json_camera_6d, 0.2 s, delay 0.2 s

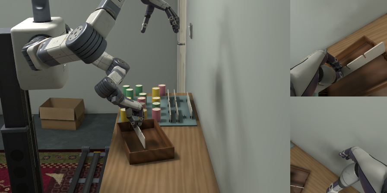R 52 -246 1354, 2 94 34, 100 -4 5, 96, tips 15 -12 123, 21 106 124, 4 106 125, -13 107 122, -28 104 102. L -39 125 1638, 12 92 37, -96 20 -19, 0, tips 15 -41 125, 23 -54 126, 6 -54 125, -10 -42 56, -22 -41 51. Base. Camera 786, -2 -94 -34
{"right": {"position": [0.052, -0.246, 1.354], "rotation": [-0.058, -0.343, 0.938, 0.998, -0.040, 0.047], "gripper": 0.096, "thumb": [0.015, -0.012, 0.123], "index": [0.021, 0.106, 0.124], "middle": [0.004, 0.106, 0.125], "ring": [-0.013, 0.107, 0.122], "little": [-0.028, 0.104, 0.102]}, "left": {"position": [-0.039, 0.125, 1.638], "rotation": [0.250, 0.337, -0.908, -0.961, 0.200, -0.191], "gripper": 0.000, "thumb": [0.015, -0.041, 0.125], "index": [0.023, -0.054, 0.126], "middle": [0.006, -0.054, 0.125], "ring": [-0.010, -0.042, 0.056], "little": [-0.022, -0.041, 0.051]}, "base": [0.000, 0.000, 0.000]}

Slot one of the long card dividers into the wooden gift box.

{"right": {"position": [0.052, -0.246, 1.354], "rotation": [-0.059, -0.342, 0.938, 0.998, -0.040, 0.048], "gripper": 0.096, "thumb": [0.015, -0.012, 0.123], "index": [0.021, 0.106, 0.124], "middle": [0.004, 0.106, 0.125], "ring": [-0.013, 0.107, 0.122], "little": [-0.028, 0.104, 0.102]}, "left": {"position": [-0.039, 0.134, 1.643], "rotation": [0.242, 0.338, -0.909, -0.964, 0.189, -0.186], "gripper": 0.000, "thumb": [0.016, -0.054, 0.120], "index": [0.022, -0.047, 0.123], "middle": [0.006, -0.049, 0.123], "ring": [-0.011, -0.042, 0.056], "little": [-0.021, -0.041, 0.052]}, "base": [0.000, 0.000, 0.000]}
